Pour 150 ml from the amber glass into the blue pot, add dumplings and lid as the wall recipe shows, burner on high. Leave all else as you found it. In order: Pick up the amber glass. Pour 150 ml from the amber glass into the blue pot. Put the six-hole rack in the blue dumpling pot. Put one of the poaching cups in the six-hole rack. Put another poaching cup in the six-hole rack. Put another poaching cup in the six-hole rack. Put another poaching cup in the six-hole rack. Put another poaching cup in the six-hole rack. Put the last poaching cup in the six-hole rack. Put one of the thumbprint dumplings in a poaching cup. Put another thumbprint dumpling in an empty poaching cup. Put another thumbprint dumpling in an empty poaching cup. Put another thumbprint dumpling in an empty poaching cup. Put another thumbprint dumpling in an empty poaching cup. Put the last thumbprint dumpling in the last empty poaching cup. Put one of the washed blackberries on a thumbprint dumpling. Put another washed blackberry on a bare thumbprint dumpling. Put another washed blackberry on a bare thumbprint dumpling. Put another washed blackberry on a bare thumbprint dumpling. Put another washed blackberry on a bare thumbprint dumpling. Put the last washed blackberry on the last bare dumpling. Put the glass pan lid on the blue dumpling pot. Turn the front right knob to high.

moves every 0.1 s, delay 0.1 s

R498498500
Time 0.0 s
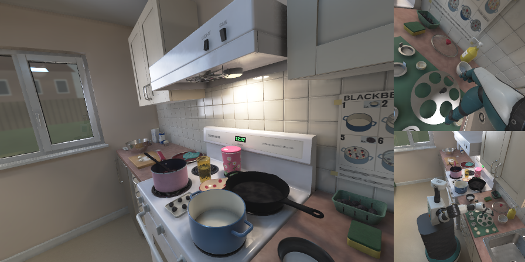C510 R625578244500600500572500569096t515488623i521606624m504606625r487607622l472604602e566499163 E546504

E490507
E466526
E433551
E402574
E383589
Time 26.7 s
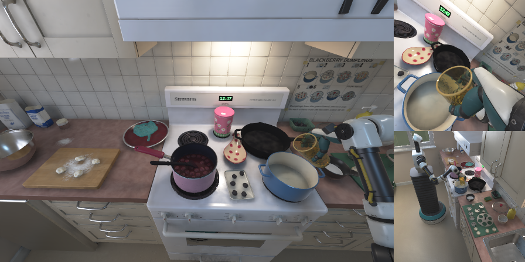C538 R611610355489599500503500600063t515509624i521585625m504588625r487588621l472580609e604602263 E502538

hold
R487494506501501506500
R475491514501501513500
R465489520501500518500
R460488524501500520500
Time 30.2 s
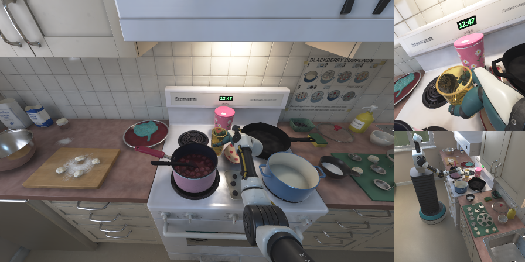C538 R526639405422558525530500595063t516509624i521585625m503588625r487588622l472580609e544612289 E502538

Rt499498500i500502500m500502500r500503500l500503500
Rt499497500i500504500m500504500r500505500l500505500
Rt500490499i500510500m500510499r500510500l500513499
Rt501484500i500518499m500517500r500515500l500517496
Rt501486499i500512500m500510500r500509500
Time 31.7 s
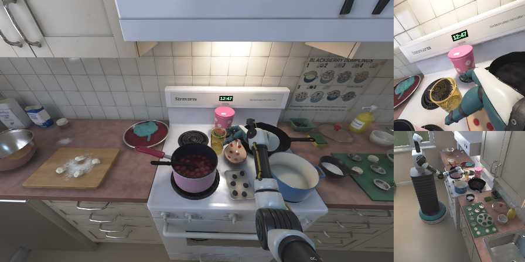C538 R540626401422558525530500595096t515488623i521605624m504607625r488607622l472604602e552613288 E502538

R520451492
R517457493
R514465495
R509477496
hold
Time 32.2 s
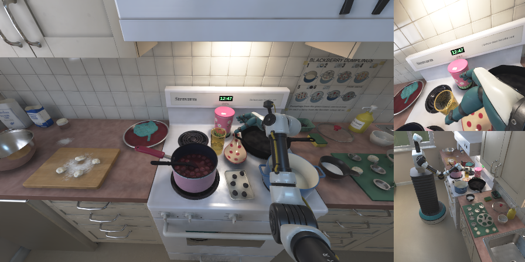C538 R550606398422558524530500595096t515488623i521605624m504607625r488607622l472604602e561610289 E502538

hold
hold
R498498499
hold
Ri501500500r500498500
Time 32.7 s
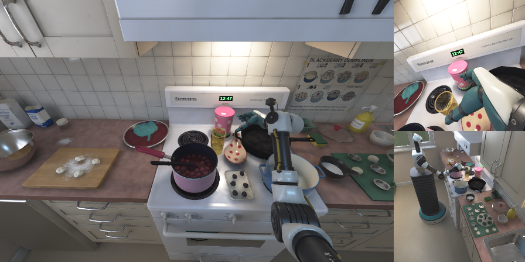C538 R550605398422558524530500596096t515488623i521605624m504607625r488607622l472604602e562609290 E502538

Rr499479501l500492504
Ri502501500m501500500r500448487l503464506
Ri502501500m502500500r502438457l506440486
Rr502460447l506447457
Rr501487464l501475455
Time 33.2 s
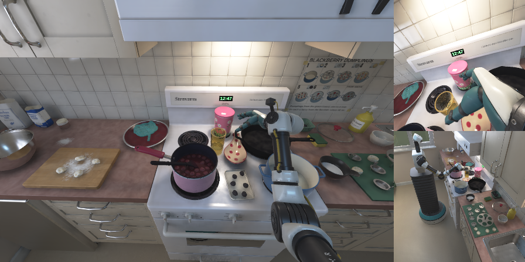C538 R550604398422558524530500596096t515488623i523606624m506607625r489544593l478551599e562609290 E502538

hold
Rr501500498l501501492
R500498498t500505501i500495501m500494500r501500496l501500496
R507499497499499494500t500511501i500488501m500488500
R515500495498497488500t500513501i500486501m500488500
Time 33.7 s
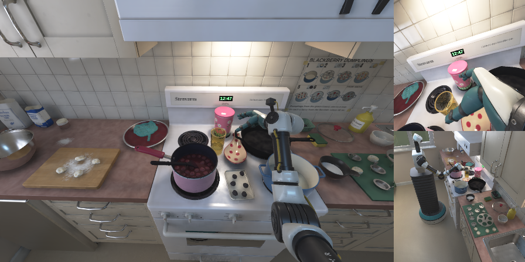C538 R551605397422558524529500596096t515491624i523602625m506603625r490540568l479539561e562609290 E502538

R524499494497495481500t500513500i500488500m500488500
R530500493496494477500t500512500i500489500m500488500
R531501492495494475500t500513500i500489500m500488500
R530502491495493474500t500513500i500489500m500488500
R530501491496493474500t500511500i500489500m500488500
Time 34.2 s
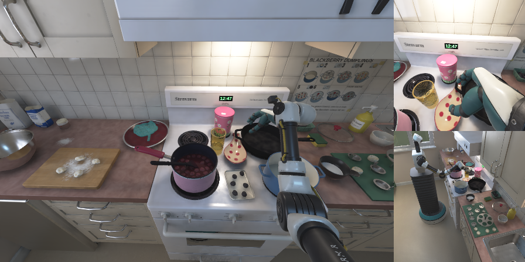C538 R565607394447584513520497598056t515512624i523582626m506583626r490540566l479539560e565603294 E502538

R530502491496493474500t500503500i500498500m500498500
R530502492496494474500t501515497i500492499m500492498r500500498l500501498
R528503492495494475500t499500500i500499500m500499500r500501500l501500500
R524502493496495479500t501512498i500491499m500491498r500501499l500500499
R518502494497496484500t500496501i501500500m500501501r500500501l500500501
